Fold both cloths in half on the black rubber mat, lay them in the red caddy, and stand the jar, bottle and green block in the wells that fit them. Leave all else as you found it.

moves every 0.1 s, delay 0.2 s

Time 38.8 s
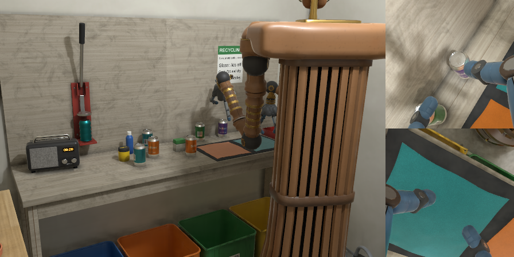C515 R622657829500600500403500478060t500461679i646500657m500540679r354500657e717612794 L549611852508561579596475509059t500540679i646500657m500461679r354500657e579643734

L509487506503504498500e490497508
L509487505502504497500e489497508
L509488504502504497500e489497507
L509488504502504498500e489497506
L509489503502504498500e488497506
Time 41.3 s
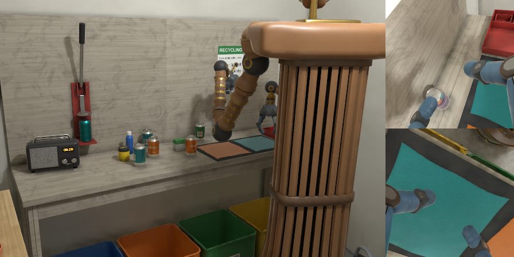C515 R622657829500600500403500478060t500461679i646500657m500540679r354500657e717612794 L566595856537559572591461486059t500540679i646500657m500461679r354500657e539634740

L496506493496500500500e479493495
L496508492496500500500e479493493
L496509492496500500500e480493493
L495511491495500500500e481493492
L495512491495499500500e481493492
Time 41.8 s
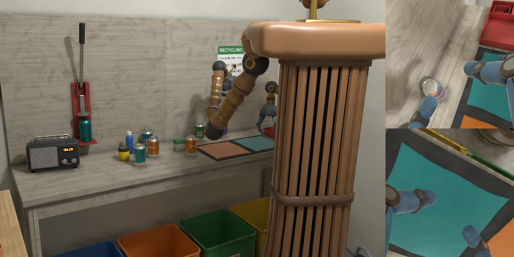C515 R622657829500600500403500478060t500461679i646500657m500540679r354500657e717612794 L563600853536564568591460489059t500540679i646500657m500461679r354500657e526631735

L495512490495499500500e481493491
L494514489494499500500e482493491
L494514489494499500500e483493490
L494514489495499500500e484494490
L494515488495499500500e485494490
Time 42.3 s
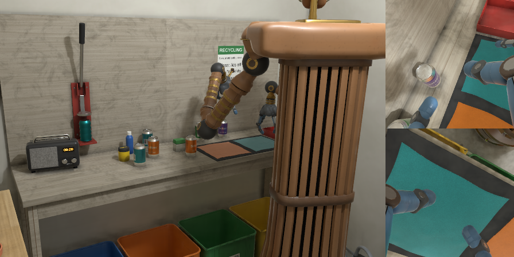C515 R622657829500600500403500478060t500461679i646500657m500540679r354500657e717612794 L560608848535570562591459495059t500540679i646500657m500461679r354500657e517628729

L494515488494499500500e486494490
L495514488494499500500e487493491
L495514488495499499500e487494490
L495514488495499499500e488495490
L495514488495499500500e489494491
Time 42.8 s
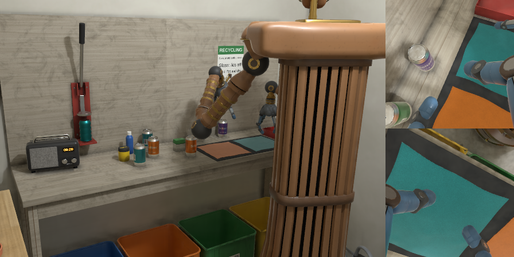C515 R622657829500600500403500478060t500461679i646500657m500540679r354500657e717612794 L556617842534576556591459501059t500540679i646500657m500461679r354500657e511626722

L495513488495498500500e490494492
L496512488495498499500e491495492
L497511489495499499500e492495493
L497511490496499500500e492495494
L497510490496499500500e493496494
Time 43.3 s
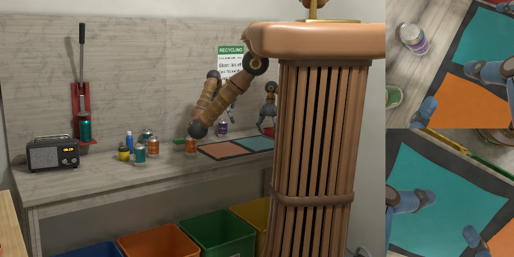C515 R622657829500600500403500478060t500461679i646500657m500540679r354500657e717611794 L553624836533580550590457508059t500540679i646500657m500461679r354500657e506624715

L497508490497499500500e494496495
L498507491497499500500e495497496
L498507492497499500500e495497497
L499506494e496497498
L500504495498500500500e497497499
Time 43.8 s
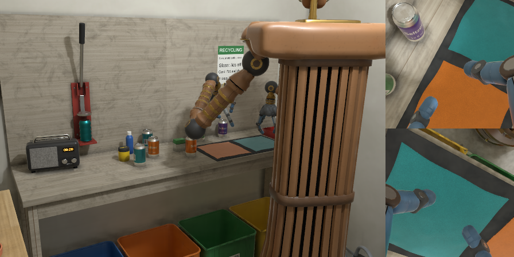C515 R622657829500600500403500478060t500461679i646500657m500540679r354500657e717612794 L551630831533583546590458512059t500540679i646500657m500461679r354500657e504623711

L500503495498500499500e497497500
L500502496
hold
hold
L501499499
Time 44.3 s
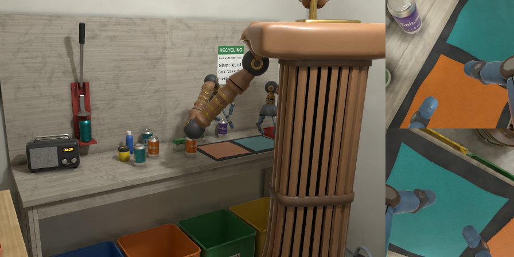C515 R622657829500600500403500478060t500461679i646500657m500540679r354500657e717612794 L550633829533584544589457514059t500540679i646500657m500461679r354500657e503623709

hold
L502499499
L503498499
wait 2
L512500508496499503500
L524501518492499506500
L530502524491500507500e492475558
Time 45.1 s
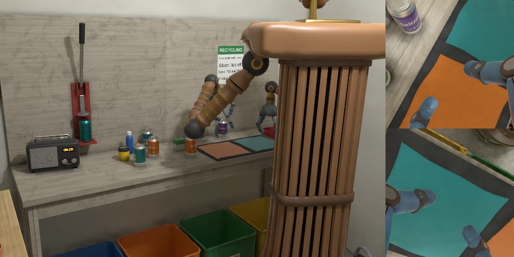C515 R622657829500600500403500478060t500461679i646500657m500540679r354500657e717612795 L550632829533584543590458515059t500540679i646500657m500461679r354500657e502621713

L531502525491500508500e496473560
L532502525490500508500e503474562
L533503525490500508500e511474563
L533504526491500508500e517474561
L534508526491500508500e524475559
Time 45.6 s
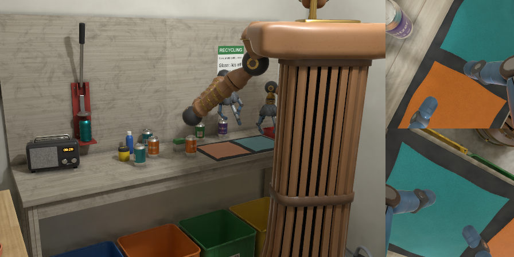C515 R622657829500600500403500478060t500461679i646500657m500540679r354500657e717612795 L564634841521594528594472521059t500540679i646500657m500461679r354500657e501610739

L534513526491501508500e530478554
L533518526492501507500e533482547
L531524524494501506500e534487539
L528528521495501505500e534492531
L525529518496501504500e533494525
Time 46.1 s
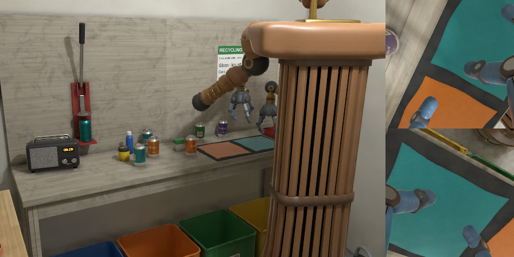C515 R622657829500600500403500478060t500461679i646500657m500540679r354500657e717612794 L584642857506600507597492524059t500540679i646500657m500461679r354500657e518596774

L522526516497501503500e530495521
L516520511498501502500
L507510504500501501500
hold
hold
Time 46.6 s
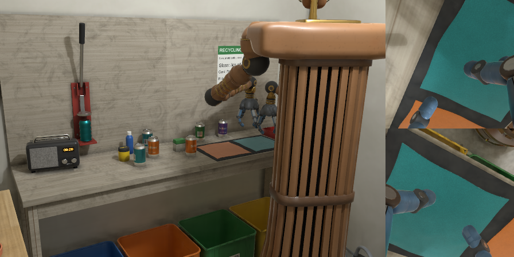C515 R622657829500600500403500478060t500461679i646500657m500540679r354500657e717612794 L595656866499600499598501522059t500540679i646500657m500461679r354500657e532594784

hold
hold
hold
hold
L499500499
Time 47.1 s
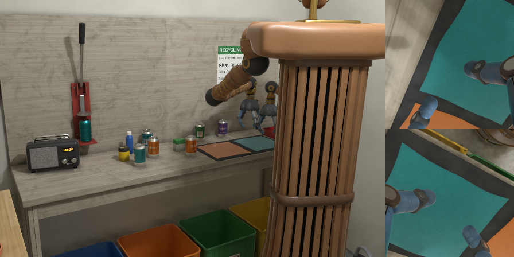C515 R622657829500600500403500478060t500461679i646500657m500540679r354500657e717612794 L595656866499600500598501522059t500540679i646500657m500461679r354500657e531594783

hold
L500499499
hold
L500499499
R498499498 L497499498 B500499499
R494499497500499500500 L493499496500499500500 B501498497
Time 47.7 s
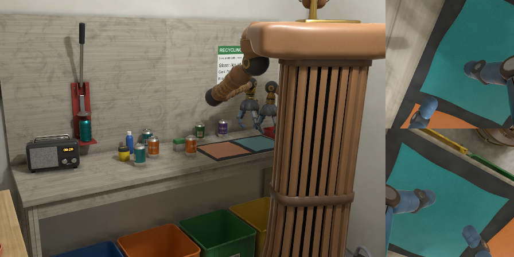C515 R622657829500600500403500478060t500461679i646500657m500540679r354500657e717612794 L595656866499600500598500522059t500540679i646500657m500461679r354500657e531594783

R491500497 L490499495 B501497494
R488500496500498500500 L485499494500498500500 B501496491
R484499495500498500500 L481499493500498500500 B502494489
R481499494500497500500 L478499491500497500500e486501491 B503492487
R478499493500497500500 L475499490500497500500e483501489 B503491485
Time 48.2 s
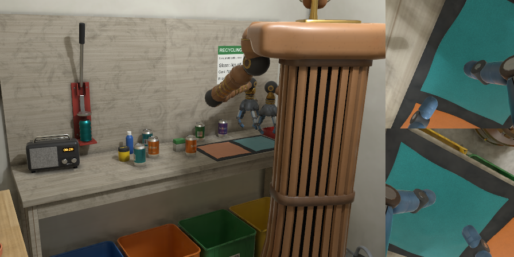C515 R621657829500600500403500477060t500461679i646500657m500540679r354500657e716611795 L594656866500600500598500522059t500540679i646500657m500461679r354500657e531596783

R476499492501497501500 L471499489500497501500e482503487 B503491483
R473499491501496501500 L468500488499496501500e482505485 B503490481
R471499491500496500500 L466499487499496500500e481505483 B503489479
R469499490500496500500 L464499486500496500500e479505482 B503489479
R469500490500496501500 L463499486500496500500e479504481 B504488478
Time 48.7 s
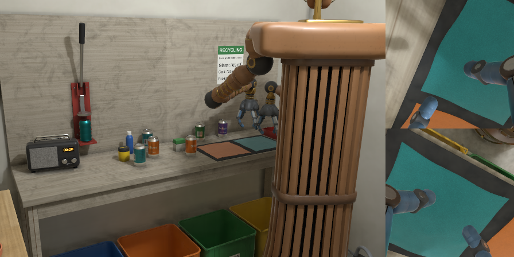C515 R621657829500600500403500477060t500461679i646500657m500540679r354500657e717609797 L594656866500600500598500522059t500540679i646500657m500461679r354500657e531599784

R468499490500495501500 L462499486499495500500e480504481 B504488477
R468499491500495501500 L462500486499495501500e480504480 B504488477
R468500490501496501500 L462500485500496501500e480505480 B504488477
R468499489501496501500 L462499486500496501500e480504480 B504487477
R469499490500496501500 L463498487499496500500e482503481 B504488478
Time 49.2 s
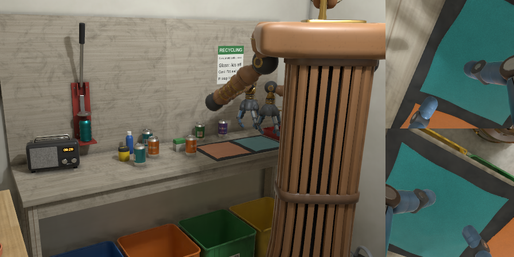C515 R622657829501600499403500478060t500461679i646500657m500540679r354500657e719606797 L594656866500600500598500522059t500540679i646500657m500461679r354500657e532602783

R471498491500496501500 L466498487499496500500e484503481 B504489479
R472499492501496500500 L467499487500496501500e485502482 B503489480
R474500492501496500500 L470500488500496501500e486502484 B503490482
R477499492500497501500 L473499489499496500500e487501486 B503491484
R480498493500497501500 L476499491499497500500 B503492485
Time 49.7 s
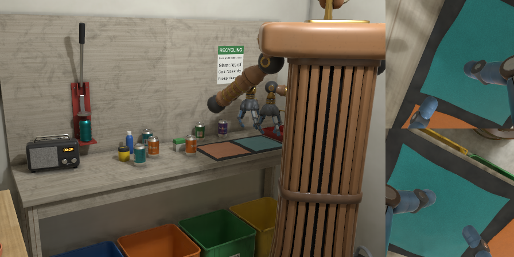C515 R622657829501600500402501478060t500461679i646500657m500540679r354500657e719602797 L595656866500600501598500521059t500540679i646500657m500461679r354500657e535605782

R483499494 L480499493500498501500 B502493487
R487499495500498500500 L484499494500498501500 B501495490
R490499496 L488499494 B501496493
R493499497501499501500 L492498495500499500500 B501497495
R497499498 L497499497
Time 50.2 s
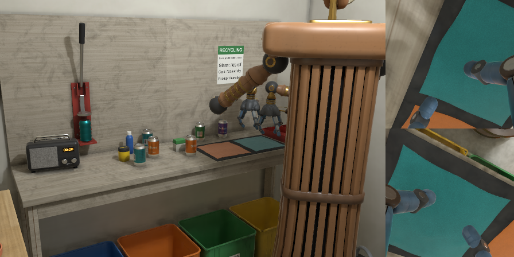C515 R623657829501600499402500478060t500461679i646500657m500540679r354500657e720600796 L596656866499600500598501521059t500540679i646500657m500461679r354500657e538606781

L500499499
hold
hold
R501501499 L501501499
R501512498500496500500 L503512500500496500500
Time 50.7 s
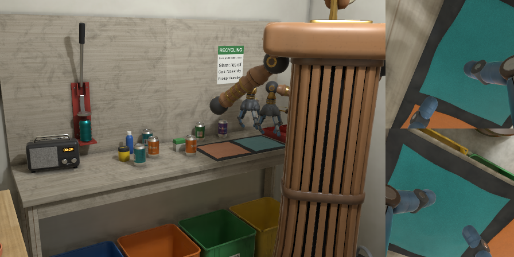C515 R622657829500600500402500478060t500461679i646500657m500540679r354500657e720601795 L595656866499600500598501521059t500540679i646500657m500461679r354500657e538606781

R501524497500493500500 L506524501500492500500
R502531497500491500500 L507532502500491500500e512513498
R502532497500491500500 L506533503501491500500e512512497
R501528498501493500500 L504528502501493500500e510510497
R501521497 L503521500e507507498
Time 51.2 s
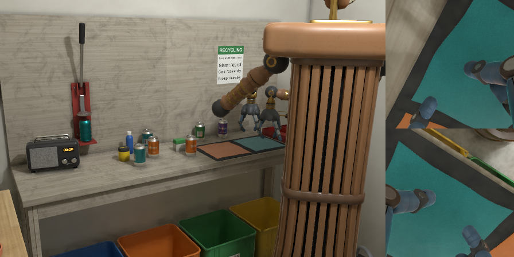C515 R623668829500600500405500468060t500461679i646500657m500540679r354500657e720604793 L597668867500600499595501532059t500540679i646500657m500461679r354500657e543612780

R501515498 L502516498501499500500
R501512499 L501511498
R501506499 L501505499
L501501499
R501499499
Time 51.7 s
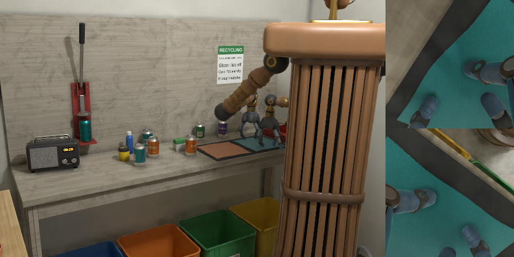C515 R623678828500600500407501463060t500461679i646500657m500540679r354500657e720607791 L598678868500600500593500537059t500540679i646500657m500461679r354500657e545615778

hold
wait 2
R502500498
R503500499 L502498499
hold
Rt500499500
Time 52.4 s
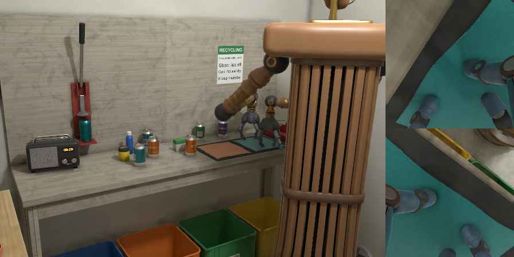C515 R623678828500600500407500463059t500461679i646500657m500540679r354500657e721607791 L598678868500600500593500537059t500540679i646500657m500461679r354500657e545615778

hold
Rt500498500
hold
R501500498t500498500 L501500498
hold
R501500499 L501500499
R501501499 L501501499
Rt500499501
hold
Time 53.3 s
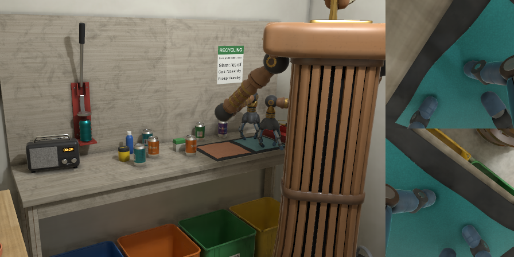C515 R623679828500600500407500463060t500460678i646500657m500539678r354500657e721607791 L598678868500600500593500537059t500540679i646500657m500460679r354500657e546615778

Rt500501500i499500501m500497499r501500501
Rt500505498i494500505m500492497r506500505
Ri493500506r507500506
Rt500503499i492500506m500495499r508500506
R501499499i492500506m500500501r508500506
Rt500499501i492500506m500502502r508500506
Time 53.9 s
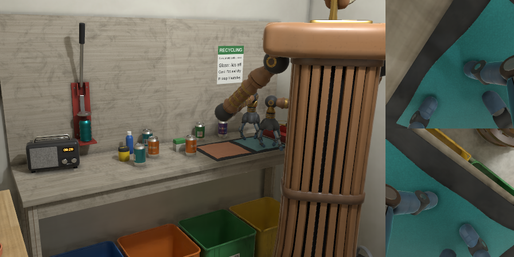C515 R623679828500600500407500464048t500465677i640500663m500533676r360500663e720607791 L599678868500600500593500537059t500540679i646500657m500460679r354500657e546615778

R501500499i494500504r506500504
Rt500499501i498500501m500503501r502500501
Ri503500498r497500498
R501501499i506500496r494500496 Lt500501500m499499500
Ri506500496r494500496
Ri504500497m500503502r496500497
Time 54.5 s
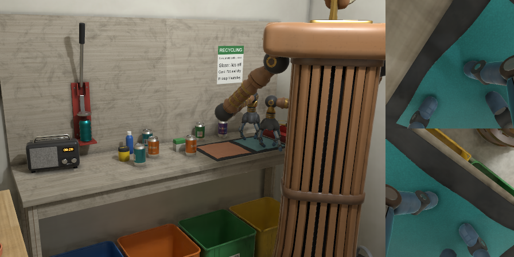C515 R623679828500600500407500464049t500464678i634500667m500533677r366500667e721607791 L599678868500600500593500537059t500540679i646500657m500460679r354500657e546615778

Rt500498501i504500497r496500497
hold
Ri503500498r497500498 L500501499
Rt500499501
Ri501500499m500502501r499500499 Lt500499500m500501500
R501502499t500503499i501500499m500496499r499500499 L501502498t500493500m500507500
R501503499t500508497i497500502m500490496r503500502 Lt500489500m500511500
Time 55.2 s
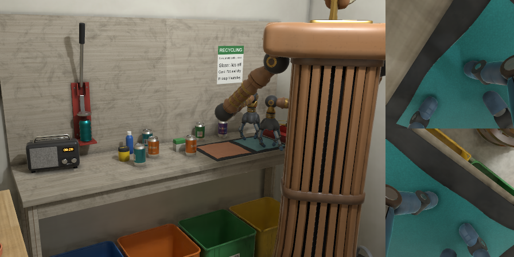C515 R623679828500600500407500464049t500465678i642500661m500533677r358500661e721607791 L598679868500600500593500537060t500540679i646500657m500460678r354500657e546615778

Rt500511496i495500504m500485494r505500504 L501503499t500497500m500505500
R501503499i493500505r507500505 L501504499t500496498i498500502m500509497r502500502
Rt500506498i495500504m500492497r505500504 Lt500492496i493500506m500516494r507500506
Rt500504499i497500502m500496499r503500502 L503504499t500487495m500521492
Rt500504499i499500500m500497500r501500500 Li492500506r508500506
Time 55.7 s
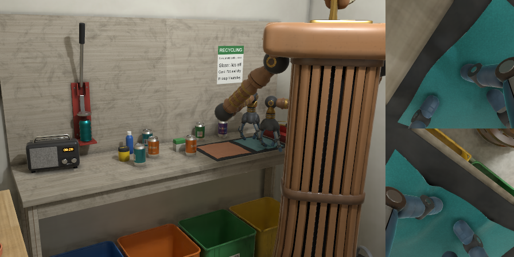C515 R623680828501600501407501464026t500474675i632500669m500520672r368500669e720607790 L598679868499600500593501537049t500533678i645500658m500464678r355500658e546615778

Rt500504499 Li492500506m500509496r508500506
Ri501500499m500497500r499500499 Lt500496499i492500506m500504499r508500506
R500499498t500503500 L501498498i492500505r508500505
R501499499t500503500m500497499 L501498499t500497499i492500505m500502500r508500505
Rt500503500m500497499 Lt500497500i492500505m500502500r508500505
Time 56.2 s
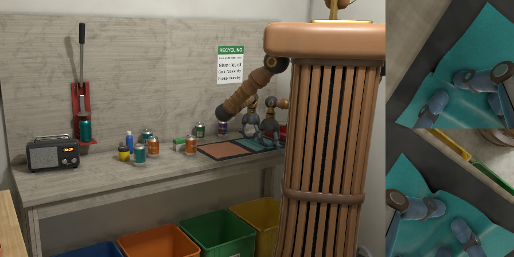C515 R623680828500600500407501463017t500479673i624500674m500515672r376500674e720607790 L599680868500600500593500537016t500520674i632500668m500484671r368500668e546616777

Rt500503500 Lt500509505i507500495m500487507r493500495
Rm500497500 Lt500504506i519500486m500492508r481500486
Rt500503500 Lt500498504i519500486m500500506
Rt500503499m500497500 Lt500502501i511500492m500499501r489500492
Rt500503499m500497499 Lt500494497i497500503m500509496r503500502
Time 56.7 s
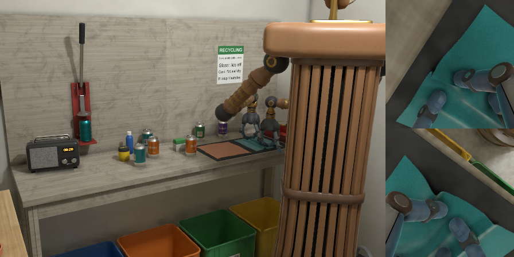C515 R623680829500600500407500463010t500482674i624500674m500512671r376500674e721607790 L599679868500600500593500537022t500521677i639500663m500479677r361500663e546616778

Rt500503499m500497499 Lt500488494i492500506m500517491r508500506
Li492500506m500516492r508500506
Rt500502500m500498500 Li492500506m500510495r508500506
Li492500506r508500505
Rt500502500m500498500 Li492500505r508500505
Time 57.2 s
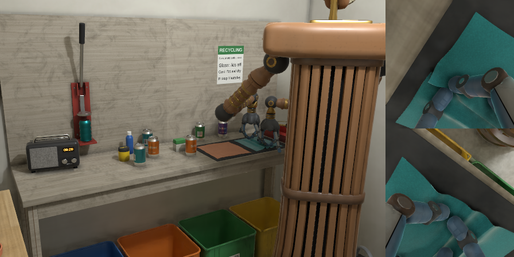C515 R623680829500600500407500463002t500486673i624500674m500508670r376500674e721608790 L599680868500600500593500537000t500511674i636500665m500492672r364500665e546616778

Rt500502500m500498500 Li492500505r508500505
R501499499t500503500m500497500 Li492500505r508500505
Li492500505r508500505
Rt500503499m500497499 Li492500504r509500504
Rt500504499m500496499 Li496500502r509500504
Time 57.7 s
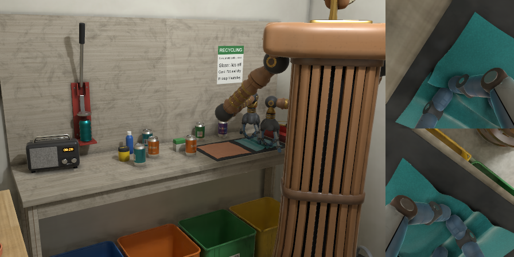C515 R623680829500600500407500463000t500488674i624500674m500506671r376500674e721607790 L599680868500600500593500537000t500511674i624500673m500492672r376500673e546616778

R501497499m500496498 L501497499i497500501
R500490498 L500490499i497500501
R499484498t500504498i505500497m500495497r495500497 L500484498
R499482498t500504498m500495498 L500482498t500496498i497500501
R500483498t500495505i522500483m500509507r478500483 L500483498
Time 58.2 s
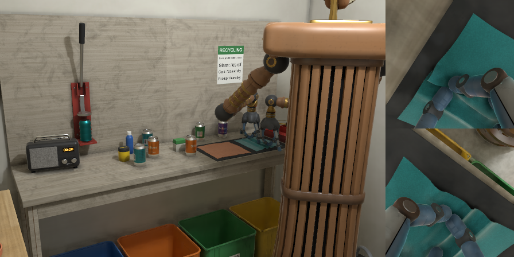C515 R623676828500600501407500464000t500490674i624500674m500506672r376500674e721607791 L598676868500600500593500537000t500511674i617500676m500492672r384500676e545615778

R500490499t500497505m500507507
Rt500499504m500505506 L501496499
R501499499t500504501i508500493m500499502r492500493 L501499499
Rt500506500m500495500
Rt500506500m500494500
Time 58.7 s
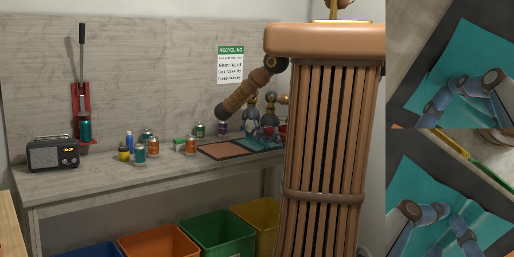C515 R623672828500600500407500463004t500488679i642500661m500512679r358500661e721605792 L598672868500600500593500537000t500511674i616500677m500492672r384500676e545614779

Rt500504498m500493497r497500497
Rt500508495i501500499m500488493r499500499
Rt500503496m500493494
Rt500490500i502500498m500508499r497500497
Rt500480501i504500496m500521501r495500496
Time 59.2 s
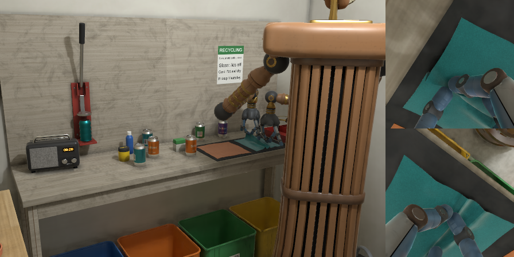C515 R623672828500600500407500463000t500492679i642500661m500507678r358500661e721605792 L598672868500600500593500537000t500511674i616500677m500492672r384500676e545614779

Rt500479501m500523501
hold
Ri503500497
Rt500498500
hold
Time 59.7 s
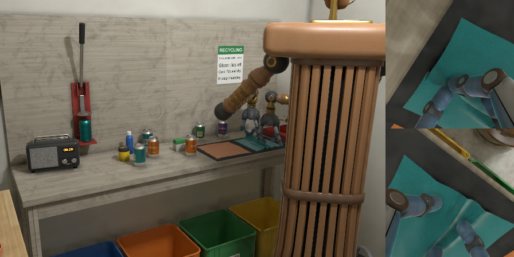C515 R623672828500600500407500463039t500471679i642500661m500529678r354500658e721605792 L598672868500600500593500537000t500511674i616500677m500492672r384500676e545614779

Ri503500497
L501498499
Ri503500497
Ri503500497
Ri506500494
hold
R496500497 L498499497
R491502495 L495500496
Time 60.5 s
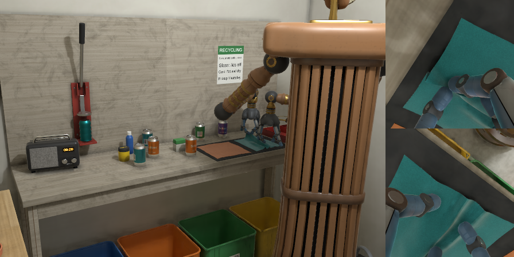C515 R623672828500600500407500463042t500469679i639500663m500531678r354500657e721605792 L598672868500600500593500537000t500511674i616500677m500492672r384500676e545614779

R491507494 L495500496
R495512496 L496501496
R499513498
R501511499 L500501498
R501507499
